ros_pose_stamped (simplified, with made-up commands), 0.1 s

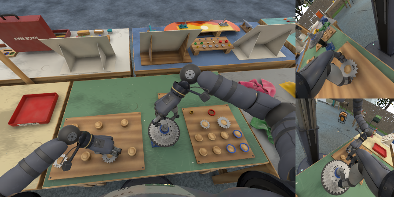R 351 -101 201, -27 -5 -96, -35 93 5, 30, tips 16 16 107, 16 79 107, 6 44 74, -10 40 66, -22 39 60. L 288 167 40, 0 -3 -100, 15 99 -3, 57, tips 15 -12 125, 23 -83 126, 7 -86 126, -10 -43 57, -21 -41 52. Base. Head -5 55. Camera 122 -6 720, 57 -5 -82, -8 -100 0
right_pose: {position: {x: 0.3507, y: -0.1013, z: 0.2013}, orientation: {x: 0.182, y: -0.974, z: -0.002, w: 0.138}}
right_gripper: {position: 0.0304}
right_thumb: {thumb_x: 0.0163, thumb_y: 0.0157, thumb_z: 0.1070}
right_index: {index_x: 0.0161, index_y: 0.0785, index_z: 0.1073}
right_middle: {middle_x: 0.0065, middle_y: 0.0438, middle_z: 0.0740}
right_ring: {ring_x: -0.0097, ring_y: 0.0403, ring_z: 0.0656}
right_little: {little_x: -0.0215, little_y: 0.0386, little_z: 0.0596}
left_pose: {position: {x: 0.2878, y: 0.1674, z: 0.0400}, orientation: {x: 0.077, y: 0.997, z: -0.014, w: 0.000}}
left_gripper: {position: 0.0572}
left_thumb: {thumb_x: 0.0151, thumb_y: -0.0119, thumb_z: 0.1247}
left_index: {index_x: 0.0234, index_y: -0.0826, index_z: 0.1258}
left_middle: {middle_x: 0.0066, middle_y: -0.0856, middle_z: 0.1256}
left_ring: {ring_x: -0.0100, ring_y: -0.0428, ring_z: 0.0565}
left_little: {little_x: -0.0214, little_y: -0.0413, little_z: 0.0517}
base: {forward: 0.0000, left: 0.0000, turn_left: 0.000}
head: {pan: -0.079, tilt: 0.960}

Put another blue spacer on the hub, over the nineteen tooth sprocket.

right_pose: {position: {x: 0.3466, y: -0.1170, z: 0.2007}, orientation: {x: 0.188, y: -0.972, z: -0.001, w: 0.138}}
right_gripper: {position: 0.0303}
right_thumb: {thumb_x: 0.0158, thumb_y: 0.0156, thumb_z: 0.1071}
right_index: {index_x: 0.0161, index_y: 0.0786, index_z: 0.1073}
right_middle: {middle_x: 0.0065, middle_y: 0.0438, middle_z: 0.0736}
right_ring: {ring_x: -0.0098, ring_y: 0.0406, ring_z: 0.0652}
right_little: {little_x: -0.0210, little_y: 0.0394, little_z: 0.0588}
left_pose: {position: {x: 0.2873, y: 0.1670, z: 0.0498}, orientation: {x: 0.077, y: 0.997, z: -0.016, w: 0.000}}
left_gripper: {position: 0.0424}
left_thumb: {thumb_x: 0.0160, thumb_y: -0.0248, thumb_z: 0.1237}
left_index: {index_x: 0.0227, index_y: -0.0786, index_z: 0.1257}
left_middle: {middle_x: 0.0066, middle_y: -0.0783, middle_z: 0.1246}
left_ring: {ring_x: -0.0101, ring_y: -0.0430, ring_z: 0.0561}
left_little: {little_x: -0.0217, little_y: -0.0415, little_z: 0.0526}
